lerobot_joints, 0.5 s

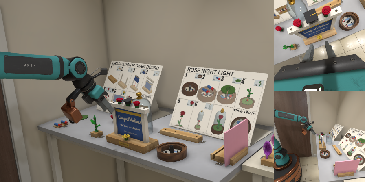R joints -3 -18 121 -9 42 -164, 595 6 190, 57 -8 -82, -13 -99 0, 37. Camera -245 -1061 595, 67 70 -25, 71 -70 -9
{"j1.pos": -3.3, "j2.pos": -17.6, "j3.pos": 121.3, "j4.pos": -9.4, "j5.pos": 42.1, "j6.pos": -164.0, "grip.pos": 34}

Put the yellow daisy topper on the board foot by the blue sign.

{"done": true}
